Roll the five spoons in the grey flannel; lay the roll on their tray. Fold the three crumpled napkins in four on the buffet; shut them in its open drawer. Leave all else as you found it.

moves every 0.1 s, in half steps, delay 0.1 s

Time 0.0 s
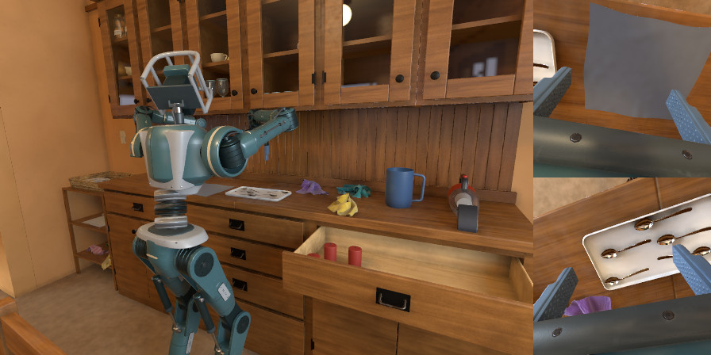C511 R485544617500600500418500557110e519495550 L404553666499600500418500557110e342485626

hold
R510512489500508500500
R524532474500520500500
R534544463500528500500
R536546460500530500500
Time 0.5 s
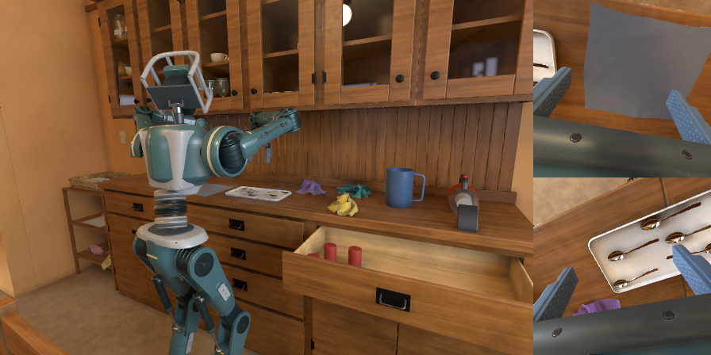C511 R488549614500600500424500565110e522496548 L404553666499600500418500557110e342485626

R535546462500530500500
R535546462500530500460
R540540460500532500460
R552530459500534500460
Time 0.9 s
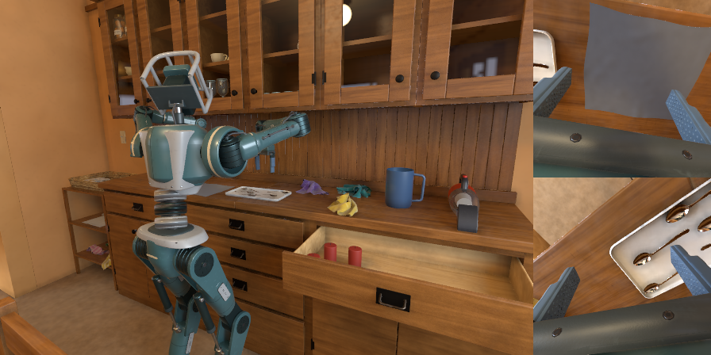C511 R496559605500600500441500581101e530500539 L404553666499600500418500557110e342485626

R558524460500536500460
R561522459500536500460e526508448
R561522459499536502460e523504445
R560522461500536500460
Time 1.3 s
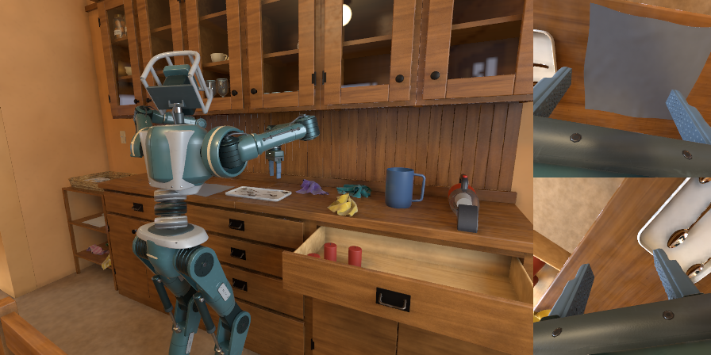C511 R508564596500600501465499594065e536503528 L404553666499600500418500557110e342485626

R561522459498536499500
R561522459498536499500
R561522459500538500500
R561524459500538500500
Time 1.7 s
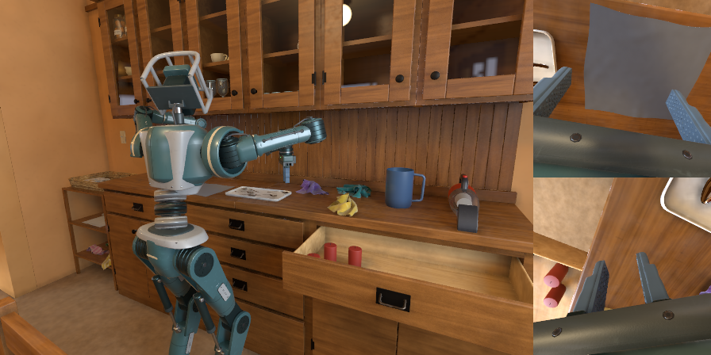C511 R522569587500600500492500600030e540505516 L404553666499600500418500557110e342485626

R556520463500534500500
R551512470500532500500
R548506471500532500500
R546504471500530500500
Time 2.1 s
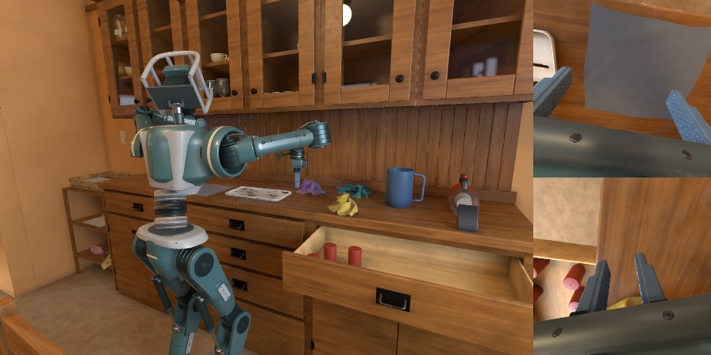C511 R534573579500600500518500598029e543509506 L404553666499600500418500557110e342485626

R546506471500530500500
R547506472498532499500e501502471
R547506472498532499500e500500473
R545504473500530500500e500504473
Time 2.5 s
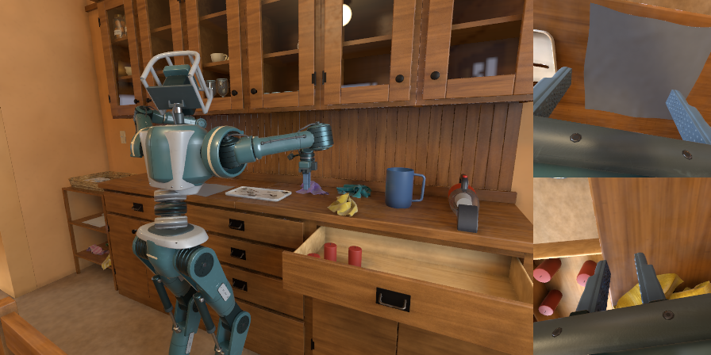C511 R544574573500600500541500591029e543510499 L404553666499600500418500557110e342485626

R535504480500522500500e499500479
Re500502491
hold
hold
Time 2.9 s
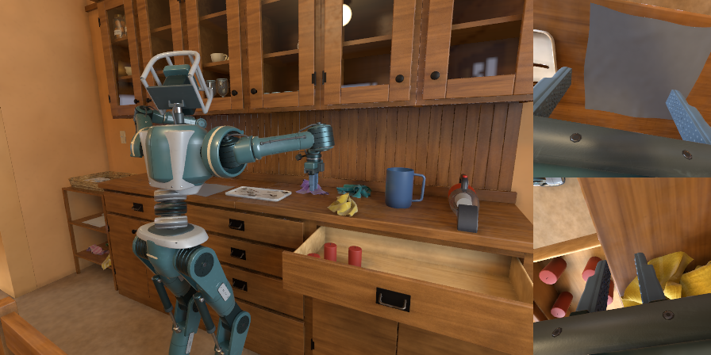C511 R550574569500600500552500585029e543510495 L404553666499600500418500557110e342485626

hold
hold
L495498502
L487496504
L479494507502500501500
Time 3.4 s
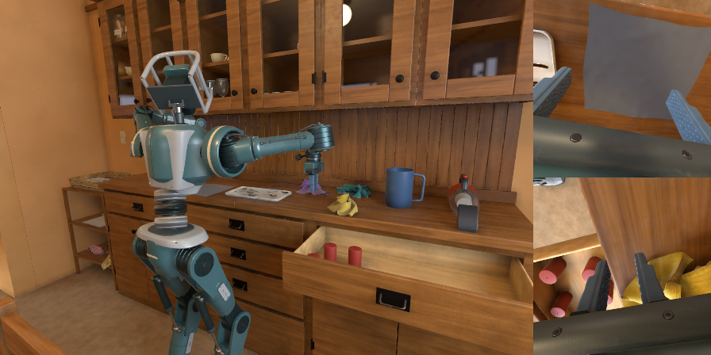C511 R549575570500600500552500585029e543511495 L403553667499600500418500557110e342485626

L473494509504498502500e484496487
L466492510504498500500e479494485
L457490510e473496482
L450492511502500501500e470498480
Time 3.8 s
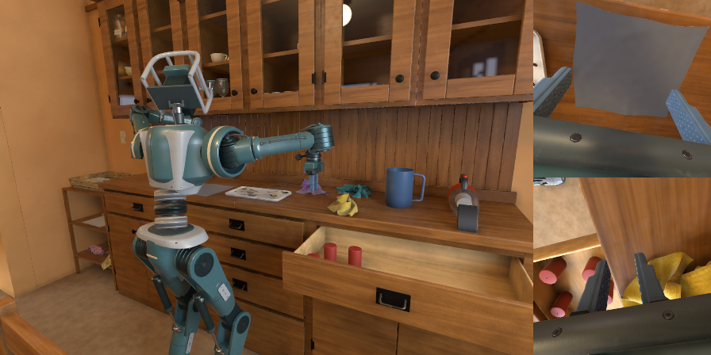C511 R550574570500600500552500585029e543511495 L397551669499600502417498556110e338484624

L445494511504498502500e466504478
L442494509e461506476
L439496505501500498500e459510475
L436500502e455514473
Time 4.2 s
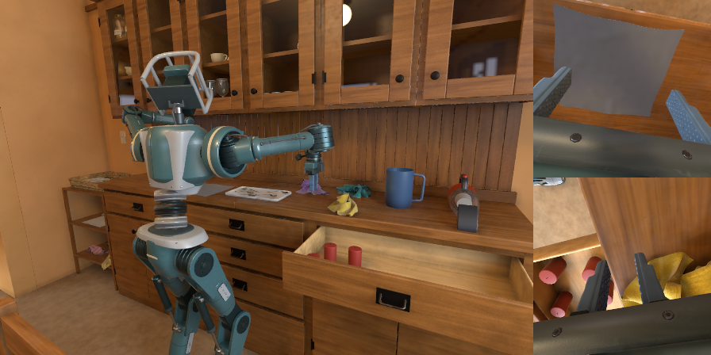C511 R549574570500600500552500585029e543511495 L385550671499600504417497555110e330485619

L436506499501502498500e455518473
L439512496499504497500e456522471
L444518492498506495500e457530474
L452524489496508494500e460538478
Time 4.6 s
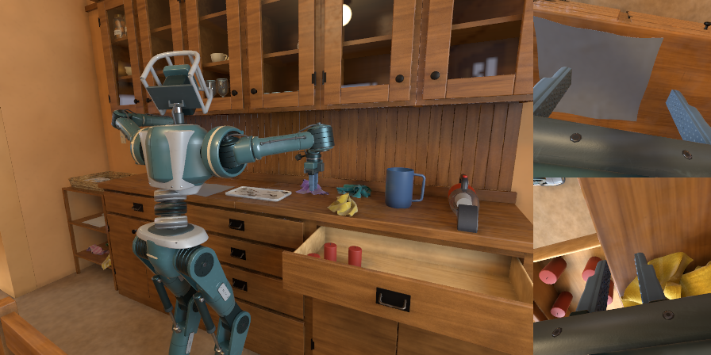C511 R549575570500600500552500585029e543511495 L371552670502600503418500557110e321489613

L460530486496510494500e463540479
L469536482495512493500
L481538479493516492500
L492542480493520492500e480550495
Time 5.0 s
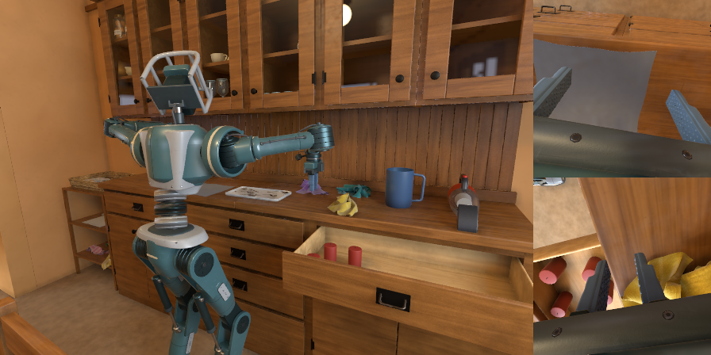C511 R549574570500600500552500585029e543511495 L363558667508600500423507564110e312498609

L505544480496522491500e483560498
L520544479496526489500e491558504
L530542480496530489500e497556510
L539538480496534491500e504554515
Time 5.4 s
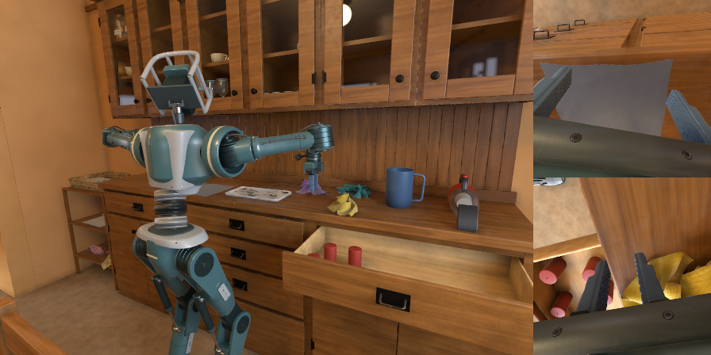C511 R549574570500600500552500585029e543511495 L365568662515599494437515576110e309510608

L550534480497536492500e512552521
L556530481500538491500e517548524
L560524483502538492500e520544528
L563518482503540495500e527536531
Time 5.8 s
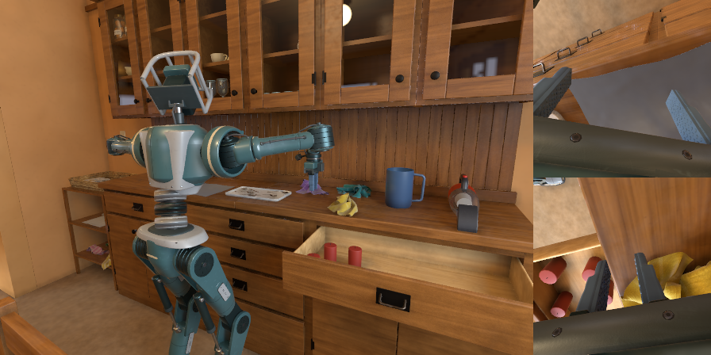C511 R549574570500600500552500585029e543511495 L376575658519597488461519590110e311521612

L564510485504542496500e529520535
L561506486506542496500e534512535
L561500486507542499500e537506537
L558498487508542502500e538506535
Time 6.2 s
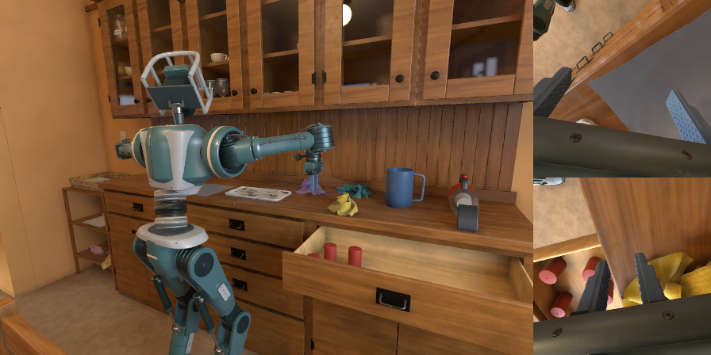C511 R549575570500600500552500585029e543511495 L390577655518597485492517598110e317527619

L550494489510540503500e537498532
L546492489510538503500e535492529
L541488494510534503500e532490525
L537490494511532505500e530484524
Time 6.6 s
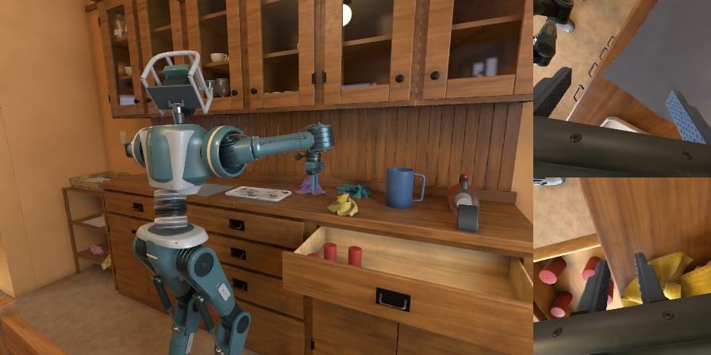C511 R549574570500600500552500585029e543511495 L401576652511599488521510597110e326527626

L530490495511530505500e528480521
Re499496497 L526486497511526505500e526484515
L521486497511522505500e526486515
L516490499508520506500e521482513
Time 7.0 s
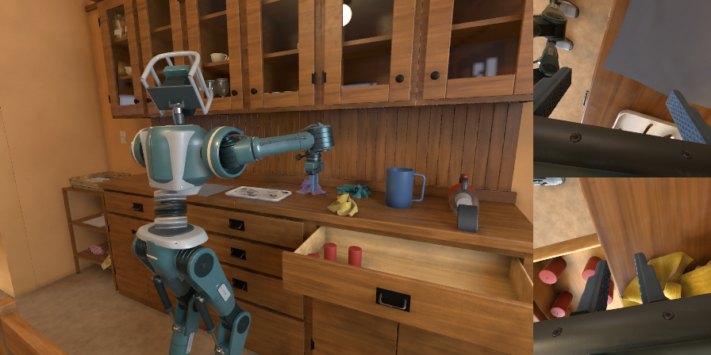C511 R549574569500600500552500585029e543511495 L407573651505600494541503591110e332523631

L513492500506516505500e517484511
Re499500502 L511492501507514504500e514486507
L506494501505510503500e509492504
L504494500504506502500
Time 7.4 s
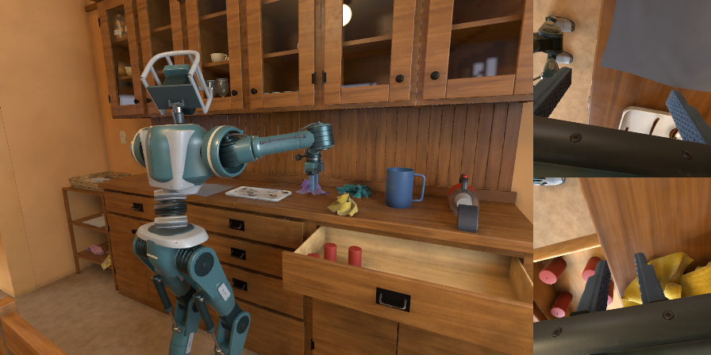C511 R549575570500600500552500585029e543510495 L410571651501600499552500586110e336520633

L503498499502504501500
hold
L500500500
hold
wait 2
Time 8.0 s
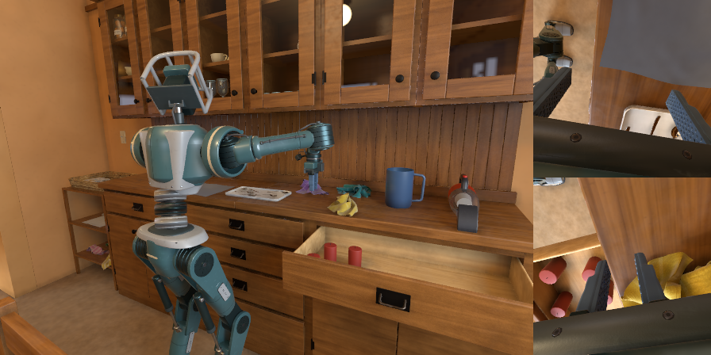C511 R549574570500600500552500585029e543510495 L410571651500600500554500584110e337519633

B500502500
B501505500
B502508500
B502512500
R500500500 B502515500
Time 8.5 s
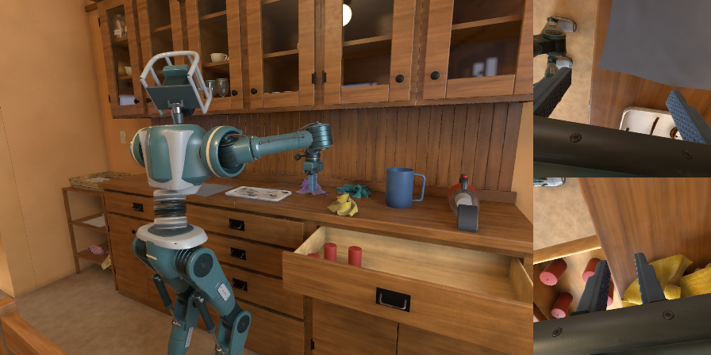C511 R548574571500600500552500585029e542510497 L409571653500600500554500584110e336519635

B503518500
B504521500
B505524500
B505527500
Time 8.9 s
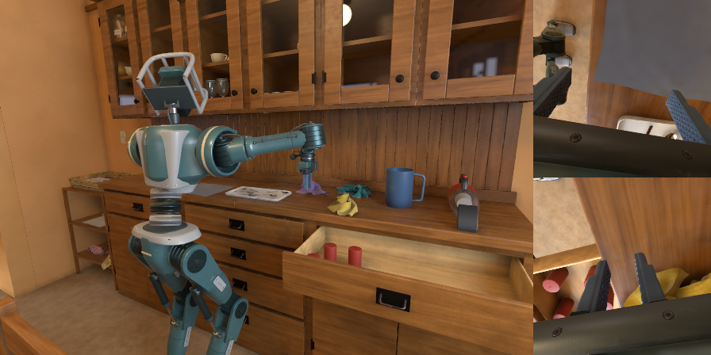C511 R543575576500600500552500585029e536510502 L403571658500600500554500584110e330519640

B505529500
B505531500
B506533500
B506535500
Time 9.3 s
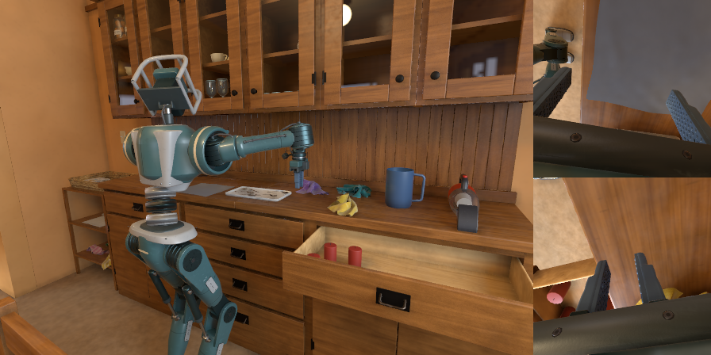C511 R534574585500600500552500585029e527510511 L394571667500600500554500584110e321519649

B506536500
B507537499
B507538499
B507539500
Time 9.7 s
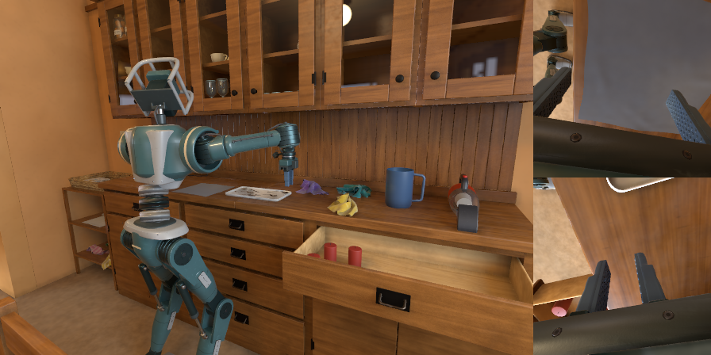C511 R522574596500600500552500585029e516510522 L383571678501600500554500584110e310519660

B507540500
B507539500
B507538500
B506538500
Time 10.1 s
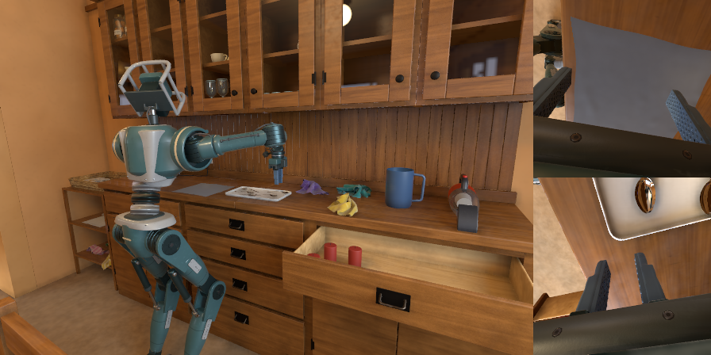C511 R510574608500600500552500585029e503510534 L371571690501600500554500584110e297519673

B506538500
B506536500
B507534500
B506532500
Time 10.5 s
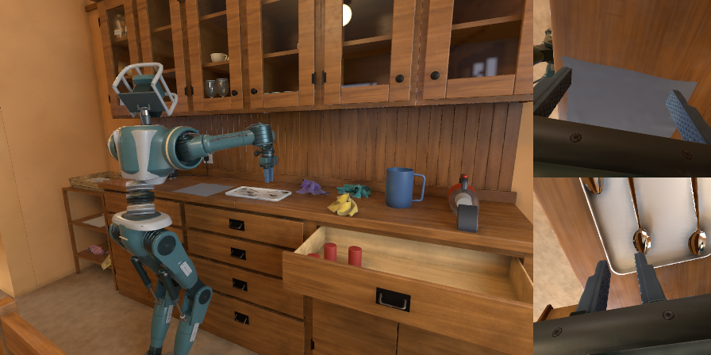C511 R498574620500600500552500585029e491510546 L359571702501600500554500584110e286519684

B505531500
B505528500
B505525500
B504523500
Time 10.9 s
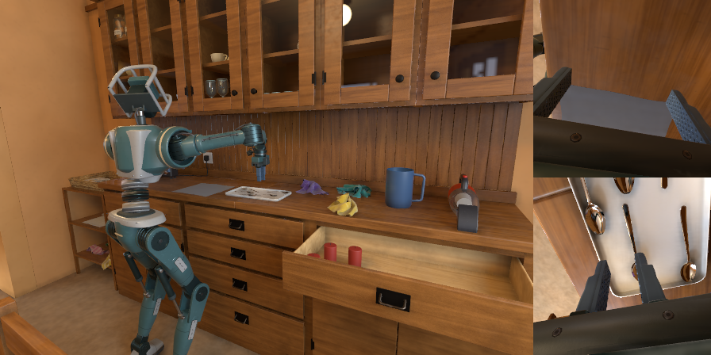C511 R488574629500600500552500585029e482510555 L349571712501600500554500584110e276519694

B503520500
B503517500
B503514500
B502511500
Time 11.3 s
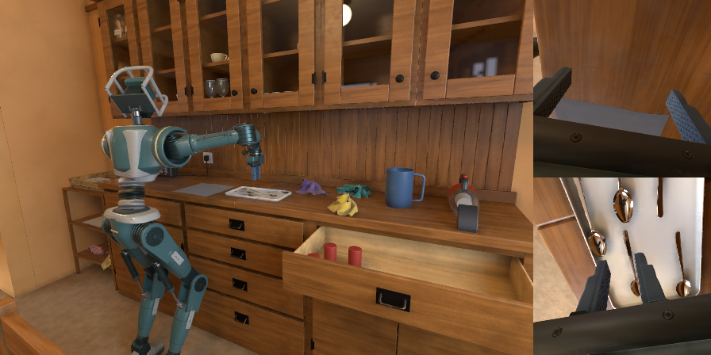C511 R482574636500600500552500585029e475510562 L342571718501600500554500584110e269519700

B501507500
B500504500
hold
hold
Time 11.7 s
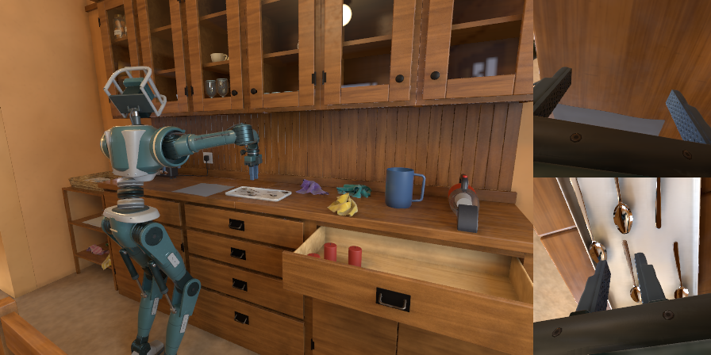C511 R479574638500600500552500585029e473510564 L340571720501600500554500584110e267519702

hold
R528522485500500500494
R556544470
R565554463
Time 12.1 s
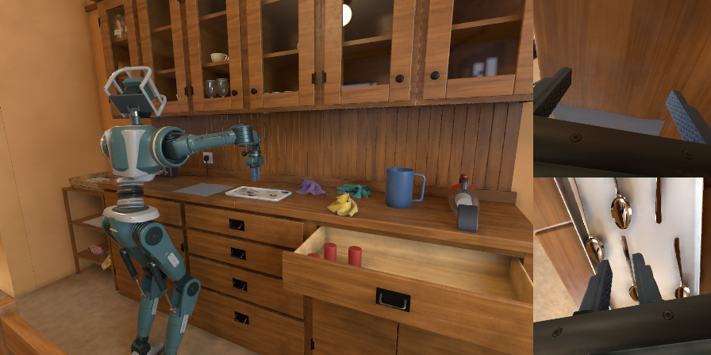C511 R483578636500600499552500585023e473510563 L340571720501600500554500584110e267519702

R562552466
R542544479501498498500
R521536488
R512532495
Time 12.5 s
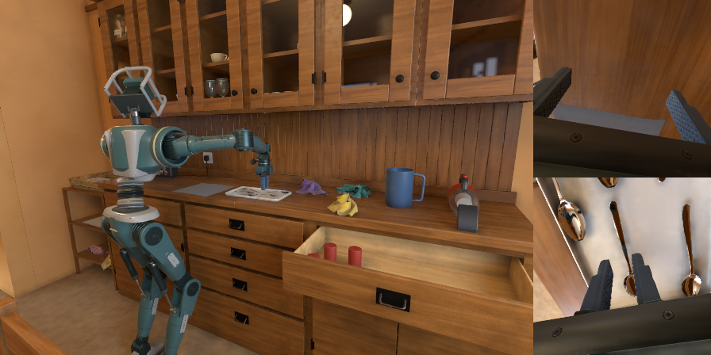C511 R494588630500600500551500586023e473515560 L340571720500600500554500584110e267519702

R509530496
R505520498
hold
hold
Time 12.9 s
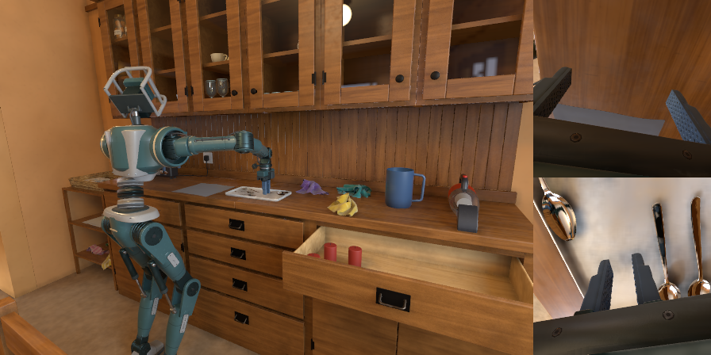C511 R496593629500600500551500586023e473517561 L340571720500600500554500584110e267519702

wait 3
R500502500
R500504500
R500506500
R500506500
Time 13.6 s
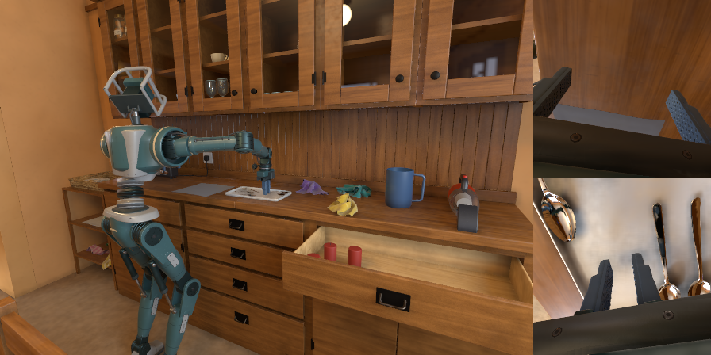C511 R496594629500600500551500586023e473517561 L340571720500600500554500584110e267519702

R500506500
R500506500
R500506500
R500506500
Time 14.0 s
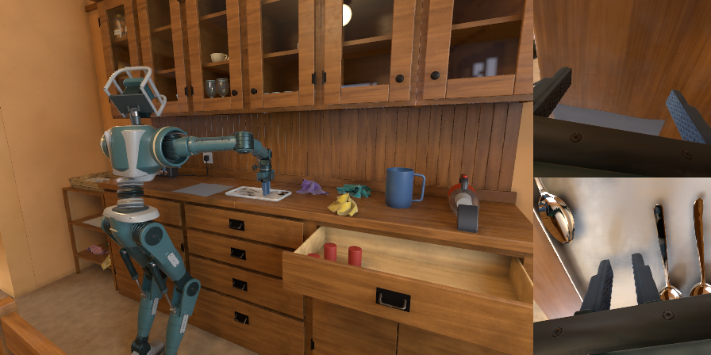C511 R496595629500600500551500586023e473518561 L340571720500600500554500584110e267519702

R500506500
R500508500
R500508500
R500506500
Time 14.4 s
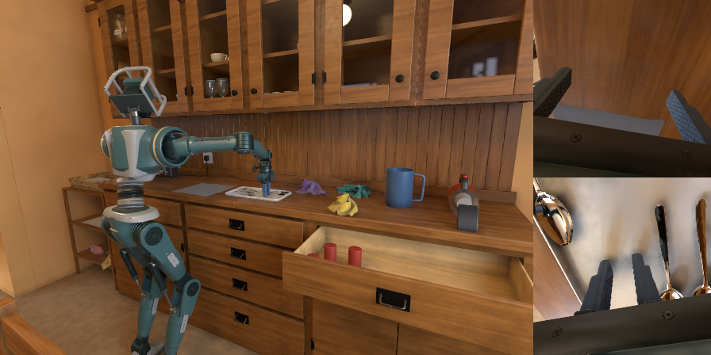C511 R496596629501600500551500586023e473518561 L340571720500600500554500584110e267519702

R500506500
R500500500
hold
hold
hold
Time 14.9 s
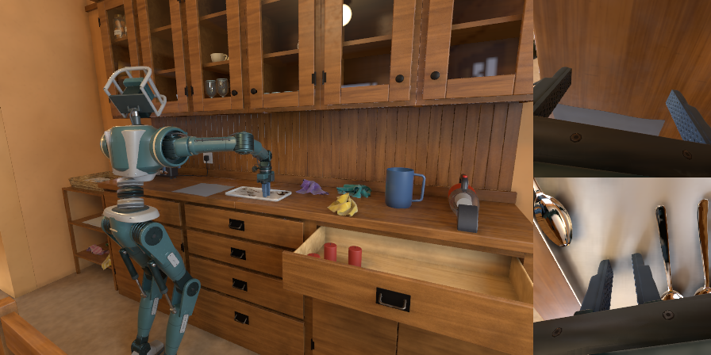C511 R495597629500600500551500586023e473518561 L340571720500600500554500584110e267519702

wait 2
R500496500
R500488500
R502478501
R502470501500500500496
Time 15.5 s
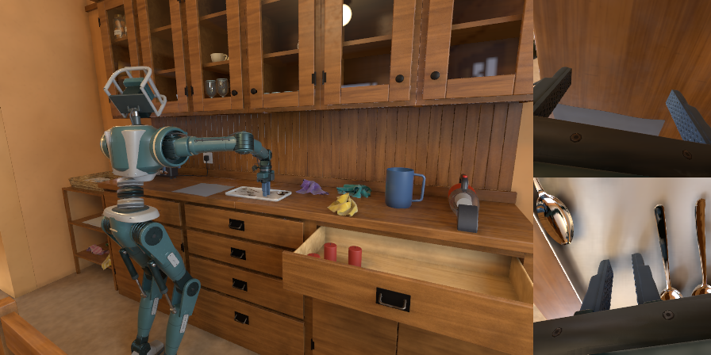C511 R496595629501600500551500586023e473518561 L340571720500600500554500584110e267519702

R502470501
R505476503
R515486510
R526496520
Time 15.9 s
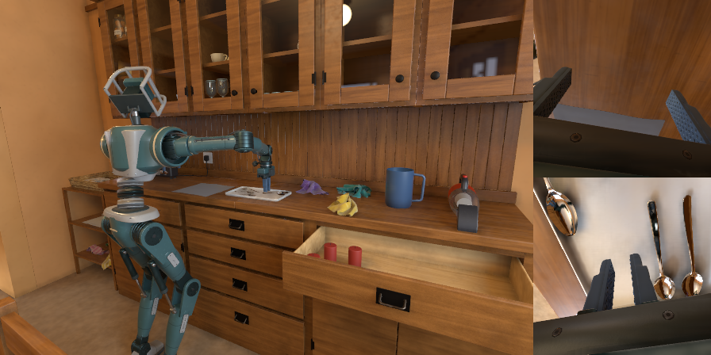C511 R497589630501600500551500586019e473516560 L340571720501600500554500584110e267519702

R535502524501498503500
R537502525
R534500522
R527500518
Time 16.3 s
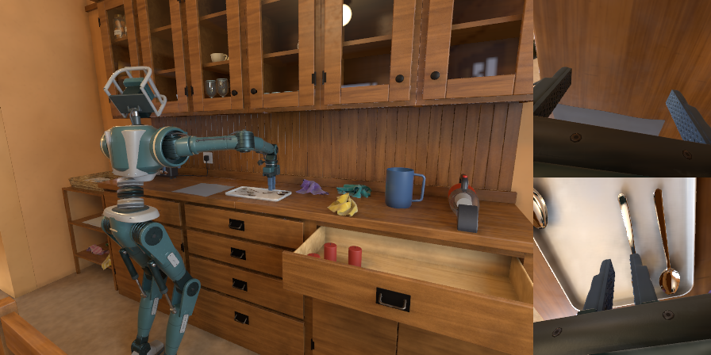C511 R504589635499600500550500586019e473517567 L340571720500600500554500584110e267519702

R515506510
R504512504
R500516500
R500518500
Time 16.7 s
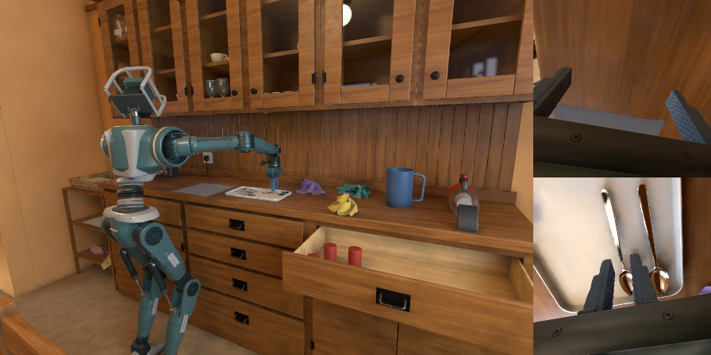C511 R507591637499600500550500586019e473518572 L340571720500600500554500584110e267519702

R500518500
R500518500
R500514500
R500512500
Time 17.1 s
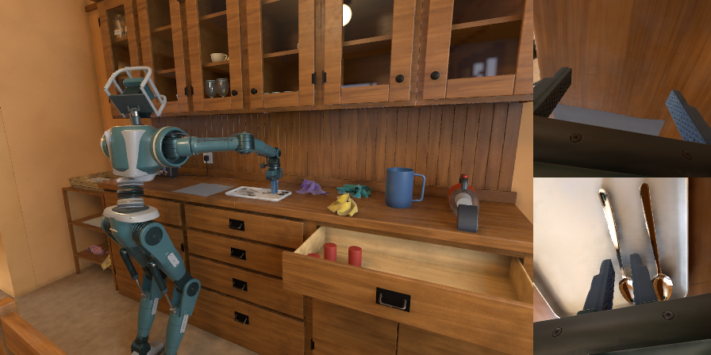C511 R507595636499600500550500586019e473519572 L340571720500600500554500584110e267519702

hold
hold
R500500500
hold
R500500500500500500495
